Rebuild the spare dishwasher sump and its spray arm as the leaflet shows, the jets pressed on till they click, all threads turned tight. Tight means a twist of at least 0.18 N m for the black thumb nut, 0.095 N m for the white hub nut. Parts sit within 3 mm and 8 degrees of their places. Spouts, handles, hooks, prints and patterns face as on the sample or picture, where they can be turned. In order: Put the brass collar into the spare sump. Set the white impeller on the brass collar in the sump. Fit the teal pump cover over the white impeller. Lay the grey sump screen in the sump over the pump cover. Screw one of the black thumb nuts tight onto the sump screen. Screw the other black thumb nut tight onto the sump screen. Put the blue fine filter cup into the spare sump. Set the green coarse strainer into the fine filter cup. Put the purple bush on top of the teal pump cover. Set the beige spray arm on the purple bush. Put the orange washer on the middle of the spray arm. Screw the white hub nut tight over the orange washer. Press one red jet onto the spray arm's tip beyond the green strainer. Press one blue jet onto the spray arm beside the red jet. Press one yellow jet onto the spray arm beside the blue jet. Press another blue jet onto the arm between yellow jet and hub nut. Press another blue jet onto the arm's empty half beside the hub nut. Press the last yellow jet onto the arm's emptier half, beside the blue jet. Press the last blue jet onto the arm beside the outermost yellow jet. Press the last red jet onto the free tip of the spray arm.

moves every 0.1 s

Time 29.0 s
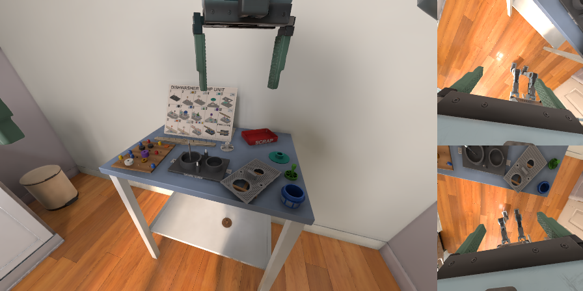C531 R509511315500600501599500514110e569494284 L421523287501600500599499514110e386487221 E492531

hold
B501501499
B505505495
B510510490
B515514486
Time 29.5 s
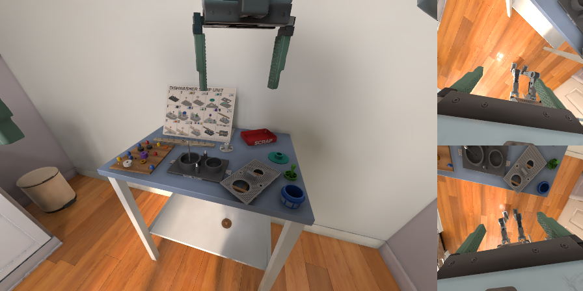C531 R509511315500600501599500514110e568494285 L421522287501600501599499514110e385487222 E492531

B520519482
B525523478
B528526473
B531529470
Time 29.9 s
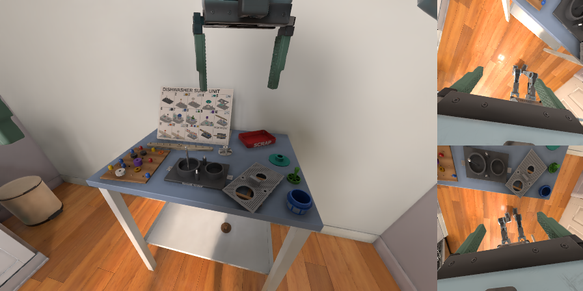C531 R509511315500600501599500514110e569494284 L421523287501600501599499514110e386487221 E492531

B534532468
B537534466
B539535464
B540535464
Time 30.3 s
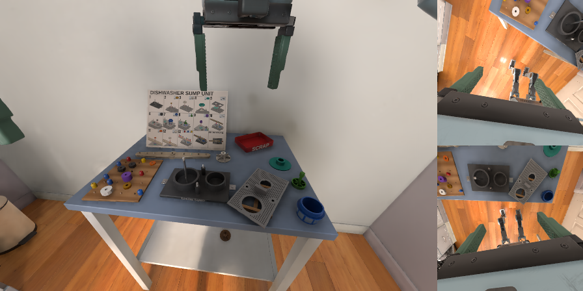C531 R509511315500600501599500514110e570494284 L421523287501600500599499514110e386487221 E492531

B540536464
B539536464
B538535464
B536533466
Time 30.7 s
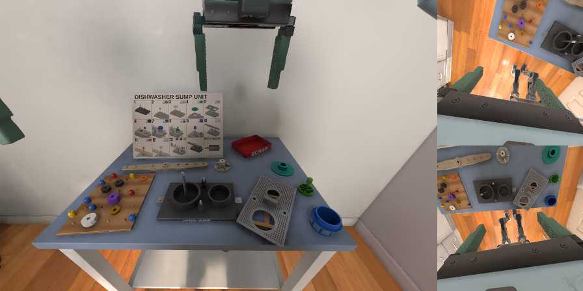C531 R509511315500600501599500514110e570494284 L421523287501600500599499514110e386487221 E492532

B534531468
B531528471
B527525475
B523521479
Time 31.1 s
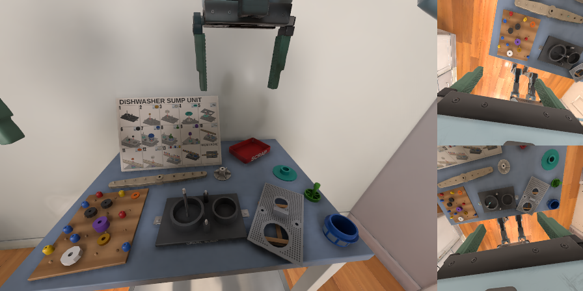C532 R509512315500600501599500514110e570494284 L421523287501600500599499514110e386487220 E492532

B518517482
B514513486
B509509491
hold
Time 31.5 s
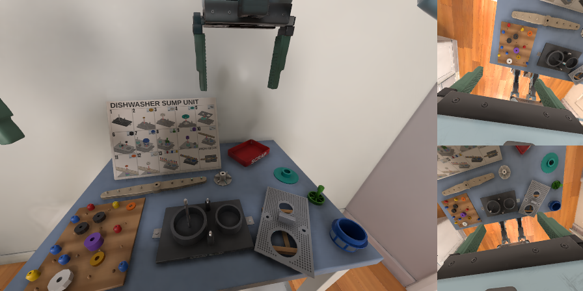C532 R509512315500600501599500514110e570494284 L421523287501600500599499514110e386487220 E492532

hold
hold
hold
hold
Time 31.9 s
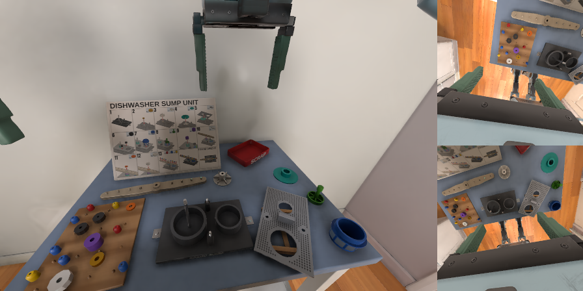C531 R509511315500600501599500514110e569494284 L421523287501600500599499514110e386487221 E492531

hold
R500496499e500496499 L500496499e502495498
R501489499e500489497 L501489499e504487496
R500482499e499482496 L501482499e505479495
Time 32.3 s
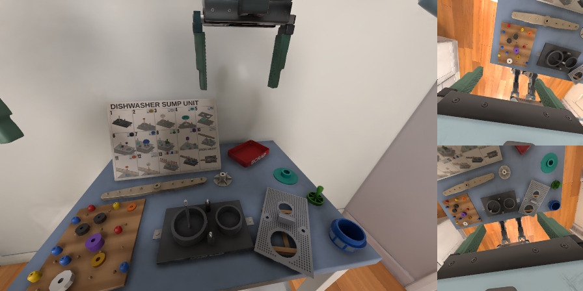C532 R509511315500600501599500514110e569494284 L421522288501600500599499514110e387486220 E492532

R500476499501500500500e498478495 L500477499501500500500e506475495
R500472499e495476494 L500472499e507474495
R500474499e496478495 L500474499e506476497
R500478499e498479496 L500478500e504478498
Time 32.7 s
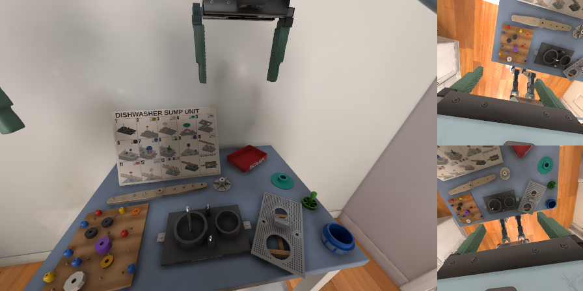C531 R509509317500600502599500514110e567492283 L421520289501600502599499514110e389483220 E492532

R500479500e498479496 L500480500e504478498
R500480500e498480496 L500480500e503478498
R500481500e499480497 L500480500e503478498
R500481500e499480497 L500480500e503477498
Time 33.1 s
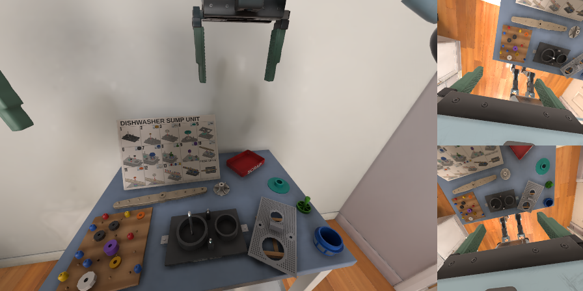C531 R509509320500600502599500514110e566494285 L420521293501600501599499514110e390485223 E492532

R500481501e498480497 L500481501e504476498
R500486502e500482498 L500486502e503477499
R499494503499500500500e501487500 L500494502499500500500e501483501
R499501503 L500500502
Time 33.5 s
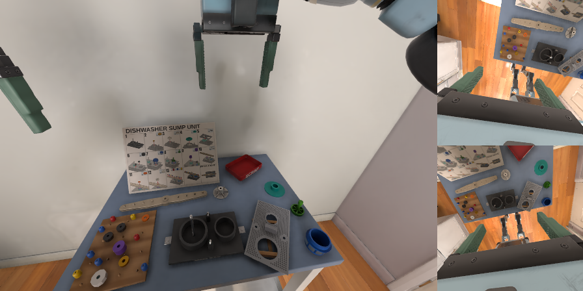C531 R508513325500600501599500514110e565496289 L419525298501600501599499514110e391485227 E492531

hold
L499500500
hold
hold
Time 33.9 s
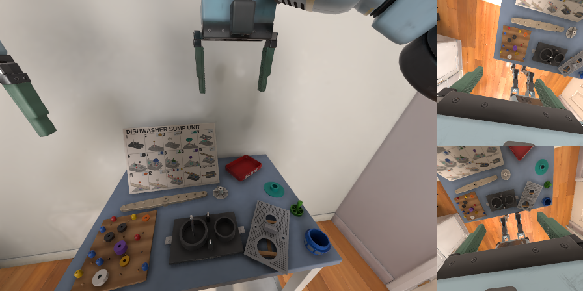C531 R508515326500600501599500514110e565497289 L419526298501600500599499514110e390486227 E492532

E504506
E515526
E528548
E534559
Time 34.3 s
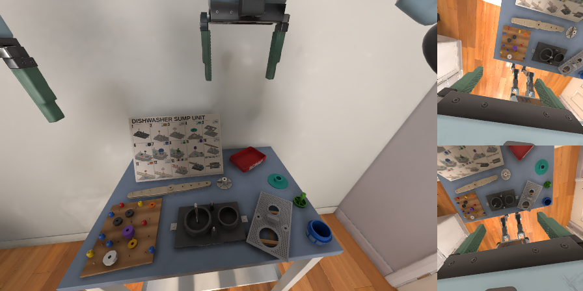C536 R513512326500600501600500509110e568495287 L423524303501600500600499509110e391484233 E494536

E528548
hold
hold
hold
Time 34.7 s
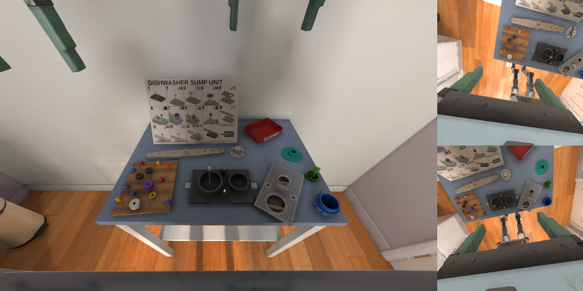C546 R522509326500600501600500500110e573491281 L430520311501600500600499500110e392480245 E500546

hold
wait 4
L498501500500499500500
L494501499500497499500
L489502499501495499500
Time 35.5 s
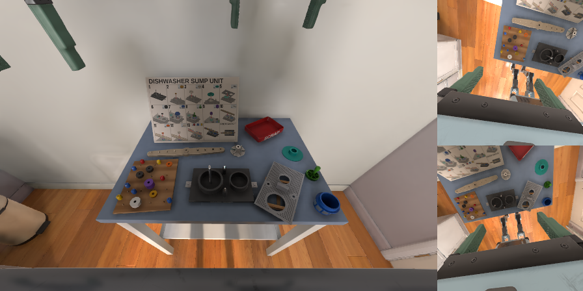C546 R522509326500600501600500499110e573491281 L429520311501600500600499501110e391480245 E500546

L485504499501494499500
L482505499501493498500e490504490
L479506498502491497500e489504487
L477508497502489497500e486507485
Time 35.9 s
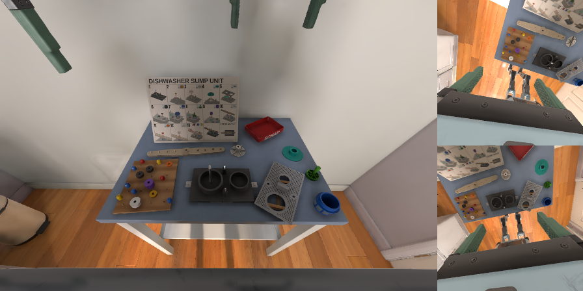C546 R522509326500600501600500499110e573491281 L423522311504600502599496510110e386482241 E500546

L474511496501488496500e483509485
L472514495501488495500e481511483
R500500500 L471517494501487495500e480514482
L472520493501486494500e479517482
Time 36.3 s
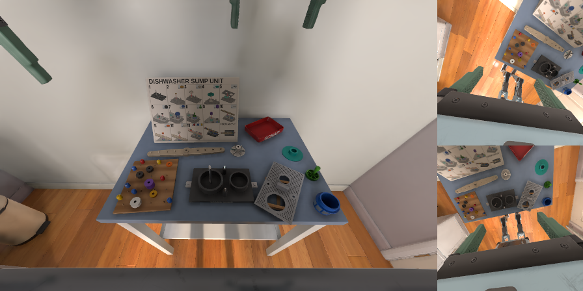C546 R522509326500600501600500499110e573491281 L410528309510599506595488530110e378487234 E500546

L473523492501485493500e479520481
L475527492500485492500e479522481
L478532491499486491500e478526483
L482534491499486490500e478529483
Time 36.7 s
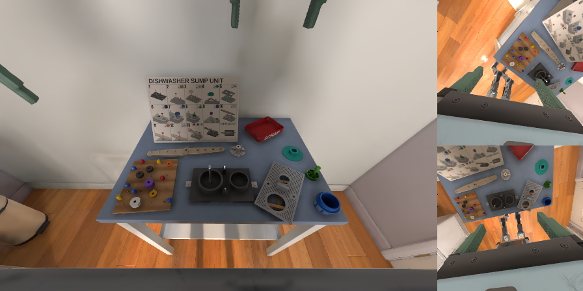C546 R522508326500600501600500499110e573491281 L399540305521597509583478550110e369497226 E500546

L488538491498486489500e479532485
L495541492497487488500e481535488
L503543493497489487500
L510544493496491487500
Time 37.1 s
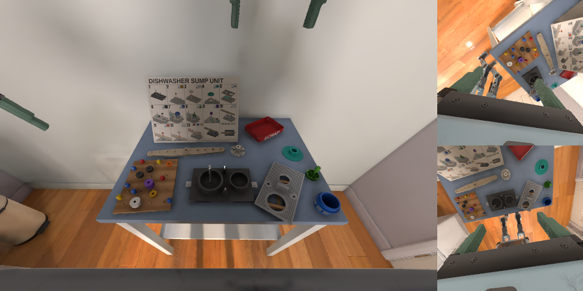C546 R522509326500600501600500499110e573491281 L396558301536593511567466566110e360512220 E500546

L515541494496493487500e486541497
L519536494496495487500e488544502
L520530496496499489500e490544504
L519522497497503492500e494539510
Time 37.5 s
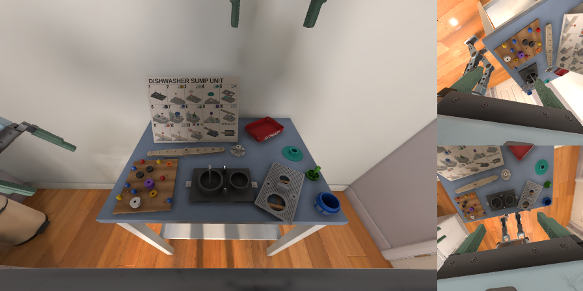C546 R522508326500600501600500499110e573491281 L404574299552585509555459573110e355531220 E500546

L517518499498507494500e496536513
L518514500498509495500
L520512502498510496500
L522511502499510498500e503525525
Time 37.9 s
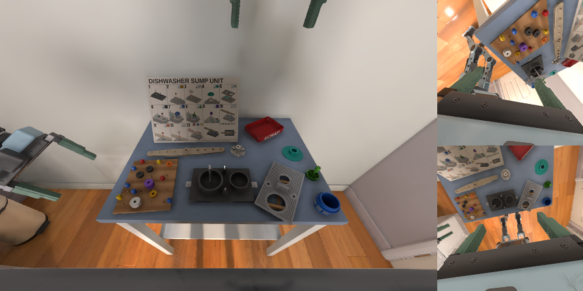C546 R522508326500600501600500499110e573491281 L412581299559581499560457568110e354546227 E500546

L524509503500511499500e505519526
L526506504500513500500e507516531
L526505504499514501500e508513532
L526504504500514503500e510510533
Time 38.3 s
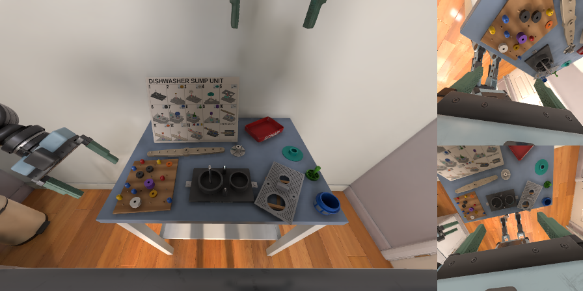C546 R522509326500600501600500499110e573491281 L423584301558580487571457556110e357553240 E500546

L525502503501513504500e511505532
L524501502501513505500e512500532
L521499503502513506500e513496531
L519498503502513507500e514493530
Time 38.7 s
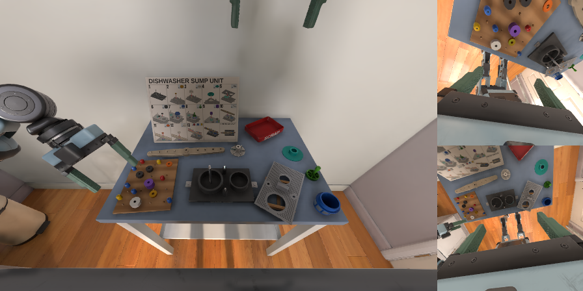C546 R522508326500600501600500499110e573491281 L433585302548585478584462539110e362554254 E500546

L517498503502512509500e514491529
L515498503502512509500e514488527
L512497503502511509500e514487524
L510495503503510509500e514484521
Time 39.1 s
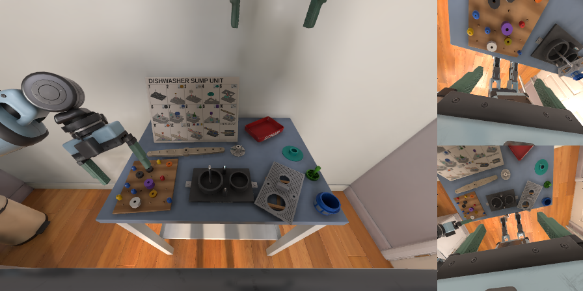C546 R522508326500600501600500499110e573491281 L439584303534590473593472524110e368548265 E500546

L509496503503509509500e513485519
L507496503503508509500e513485517
L505496503503506509500e512485514
L503494503503506508500e512483512
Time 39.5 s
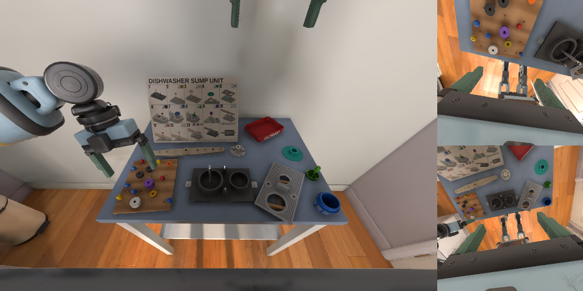C546 R522508326500600501600500499110e573491281 L443582305516595474599486509110e374542273 E500546

L502496502502505508500e511487511
L502496502502504507500e509489509
L501497502502503506500e508490507
L501497502502503504500
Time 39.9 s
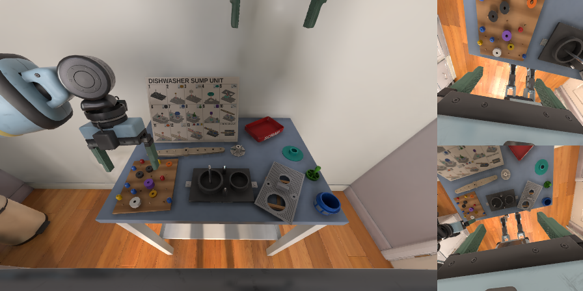C546 R522508326500600501600500499110e573491281 L444580305505597476600495503110e378536277 E500546

L501497502501502503500
L500500501500501503500e502496502
Le500495500
hold
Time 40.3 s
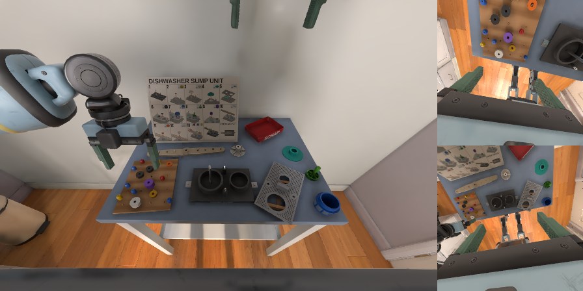C546 R522508326500600501600500499110e573491281 L444579306500597477600500500110e379534278 E500546

hold
L500499500
hold
R502504502501500500500 L500504500499500500460
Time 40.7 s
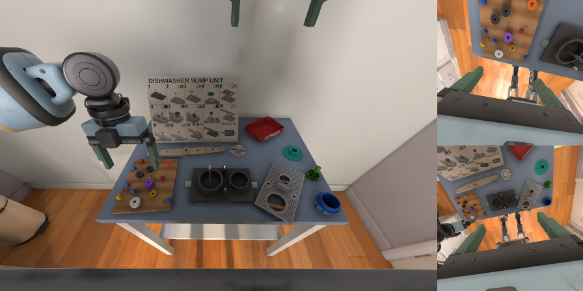C546 R522508325500600501600500499110e573491281 L444579306500597477600500500110e379534278 E500546

R505514506504500500500 L500516499497500500460
R510526511506500500500 L500529499494500500460
R514537517509500500500 L500540499492500499460
R516542519511500500500e533515502 L500546499491500499460
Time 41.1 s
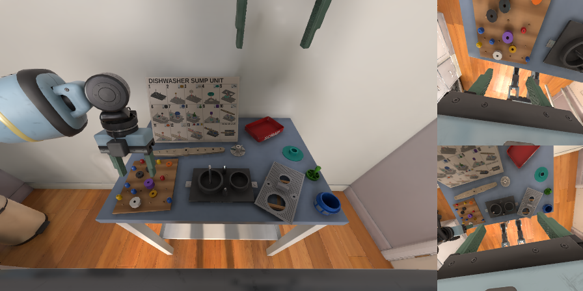C546 R526518330500600510600500500110e582495282 L444590306500595469600500500064e380540279 E500546

R516544519511500500500e532515500 L499548499490500500500
R516543518511500500500 L499543499491500500500
R516544519511500500500 L500533499494500499500
R516544519511500501500 L500521499497500500500
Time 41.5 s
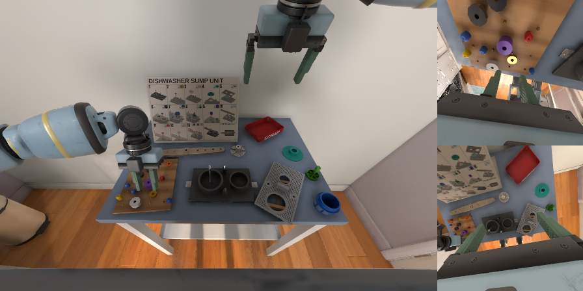C546 R533538339501596526600499499110e595503283 L444609305501590457600499500039e383549282 E500546

R516543519511500501500 L500509499498500500500
R516543519511500500500
R516544519511500500500e519520499
R516544518511500500500e517518498
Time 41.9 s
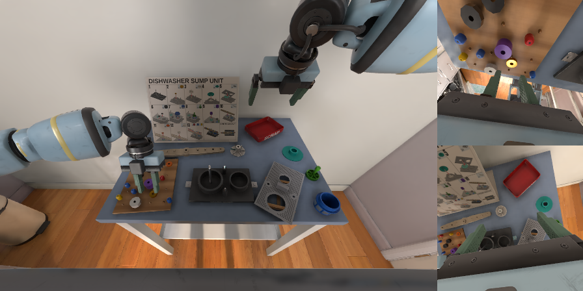C546 R539554346500592540600500499110e605512283 L444611305501590456600499501039e383551282 E500546

R516543518512500500500
R515543518511500500500
R515542518510500500500
R513537516509500500500
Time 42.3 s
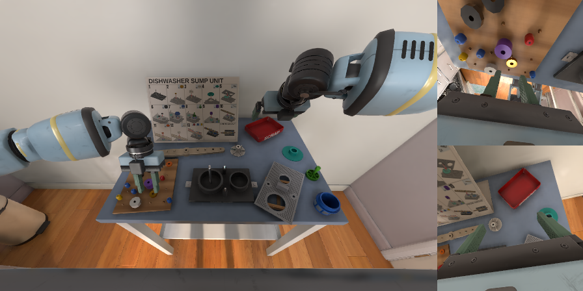C546 R547576355501583556600500499110e611522283 L444611305501590456600499500039e383551282 E500546

R510527511507500500500
R506517506505500500500
R502507503
hold
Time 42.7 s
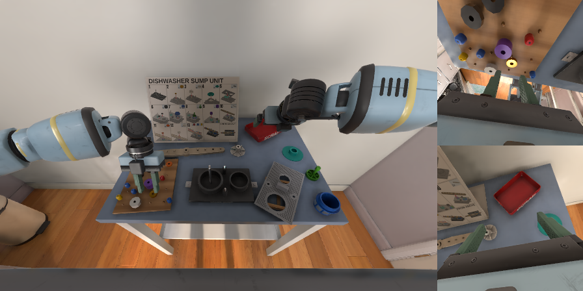C546 R550584359500578562600500499110e613527283 L444611305501590456600499500039e383551282 E500546

hold
R500500500
L500504501
L499512501
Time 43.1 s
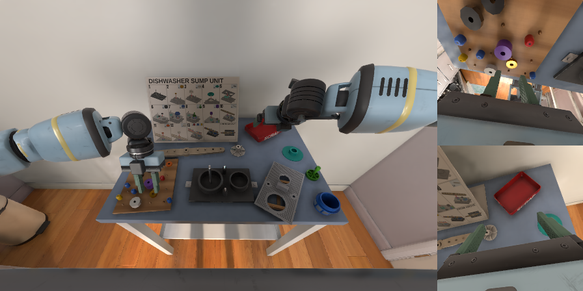C546 R550584359500578562600500499110e613527283 L444612305501590456600499500039e383551282 E500546

L499519500
L500519500e502505501
L500515501
L500507501
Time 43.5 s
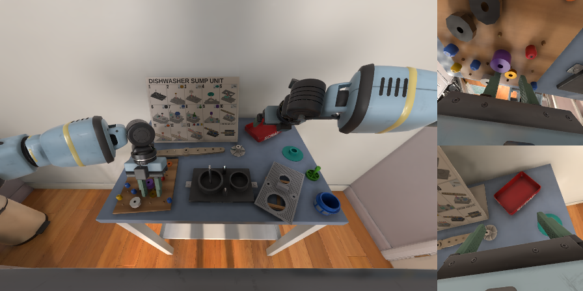C546 R550584359501578562600500499110e613527283 L444620305501590456600499500039e384554282 E500546

hold
hold
L500500500501500500480
hold
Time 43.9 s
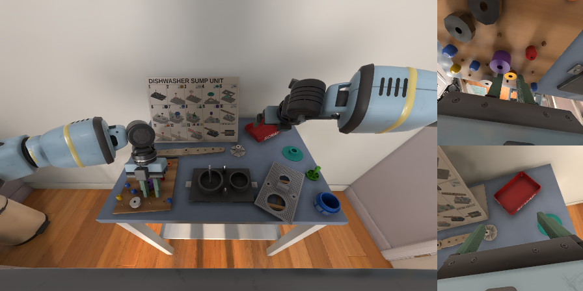C546 R550584359501578562600500499110e613527283 L444620305501590456600499500024e384554282 E500546

hold
hold
hold
L500500500500500500493
L500500500500500500504
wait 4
L503489501
L509477502
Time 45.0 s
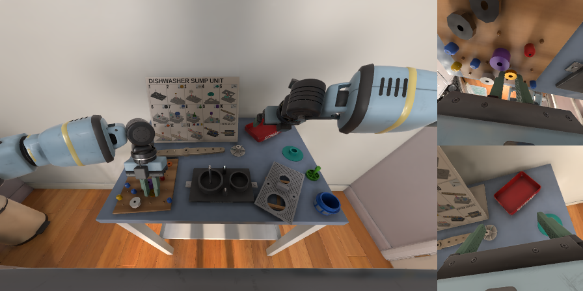C546 R550584359501578562600500499110e613527283 L445617305501590457600499500024e384553282 E500546

L522471504
L534472507
L541473509
L543474509e533487521
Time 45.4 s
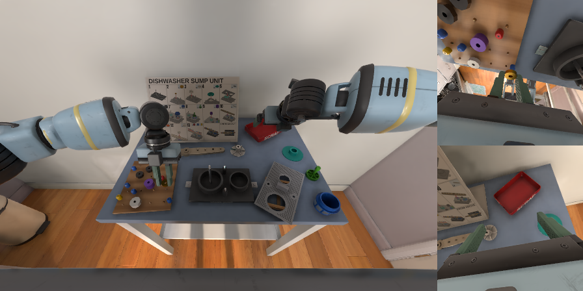C546 R550584359501578562600500499110e613527283 L459604308501590456600499500024e393549289 E500546

L543475509
L543475509500500500500
L543476508
L543477509
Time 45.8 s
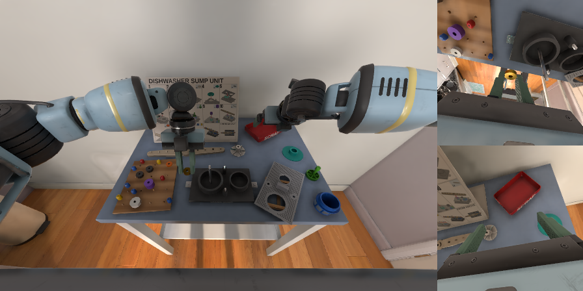C546 R550584359501578562600500499110e613527283 L478594312501590456600499500024e409544297 E500546

L543480509
L539485508e539489509
L527496506
L513507503
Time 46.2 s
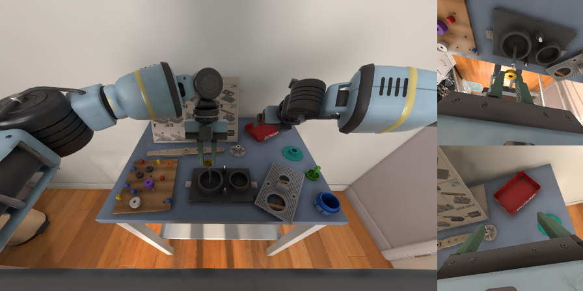C546 R550584359501578562600500499110e612527283 L492589315501590456600499500024e424540301 E500546

L504508501
hold
hold
hold
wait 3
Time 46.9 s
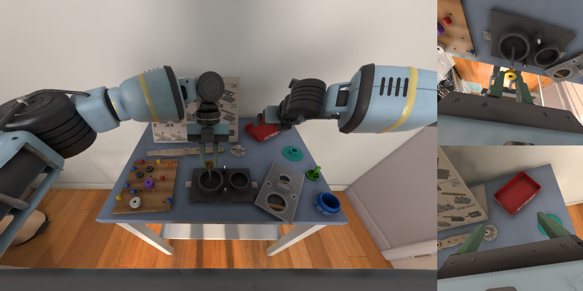C546 R550584359501578562600500499110e613527283 L493591315501590456600499500024e426541301 E500546

L500502500
L500504500500499500500
L500504500
L500504500
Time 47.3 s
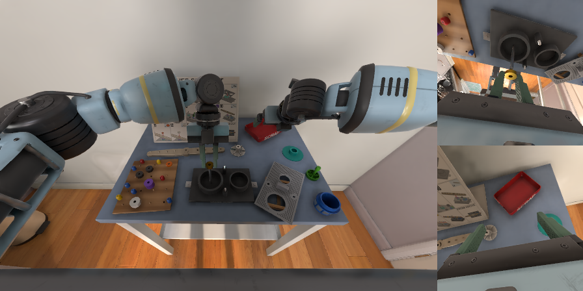C546 R550584359501578562600500499110e613527283 L493592315501590456600499501024e426542301 E500546

L500504500
L500504500
hold
hold
hold
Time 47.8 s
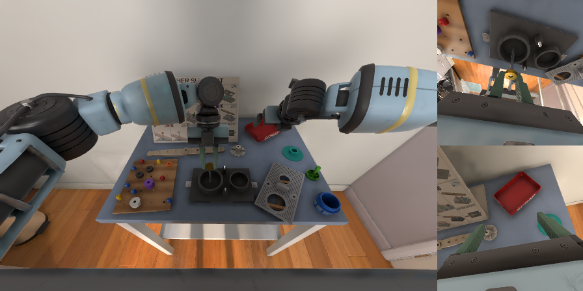C546 R550584359501578562600500499110e613527283 L493593315501590456600499501024e425543301 E500546

L499502500500500495500
L498504500500500491500
L498506500500500493500
L499507500
